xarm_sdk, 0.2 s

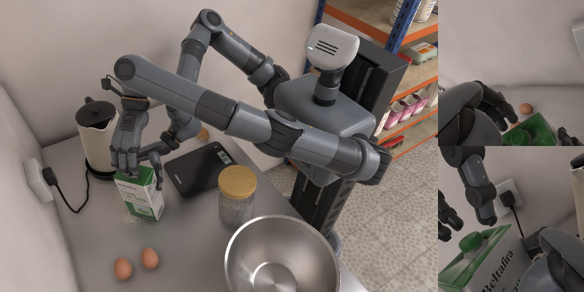R 613 -88 127, 55 69 -47, 77 -63 -1, 89, tips 17 -9 122, 28 99 125, 6 94 125, -17 94 121. L 615 -84 232, 0 1 -100, -69 -73 0, 40, tips 17 -18 123, 26 -75 124, 6 -75 124, -15 -75 121. Camera 682 469 830, -34 -59 -73, -86 51 -1
right.set_servo_cartesian([612.5, -87.5, 126.7, -178.5, -62.0, 49.5])
right.set_gripper_position(791)
right.move_thumb(17.1, -9.0, 122.0)
right.move_index(28.4, 99.4, 125.5)
right.move_middle(5.6, 94.3, 125.0)
right.move_ring(-16.9, 94.5, 121.3)
left.set_servo_cartesian([614.7, -83.6, 232.3, -179.9, 0.4, -43.3])
left.set_gripper_position(356)
left.move_thumb(16.7, -18.3, 123.4)
left.move_index(26.1, -75.1, 124.5)
left.move_middle(5.6, -74.9, 124.2)
left.move_ring(-15.1, -75.3, 121.1)

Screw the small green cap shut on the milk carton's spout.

right.set_servo_cartesian([613.8, -88.1, 126.2, -179.0, -62.0, 49.8])
right.set_gripper_position(661)
right.move_thumb(16.9, 4.6, 124.1)
right.move_index(28.3, 89.7, 127.6)
right.move_middle(5.6, 90.3, 125.0)
right.move_ring(-17.2, 94.4, 121.3)
left.set_servo_cartesian([615.4, -82.9, 232.1, -179.9, 0.4, -43.3])
left.set_gripper_position(352)
left.move_thumb(16.8, -19.3, 123.4)
left.move_index(25.9, -75.3, 124.5)
left.move_middle(5.6, -75.8, 124.8)
left.move_ring(-15.1, -74.3, 121.1)
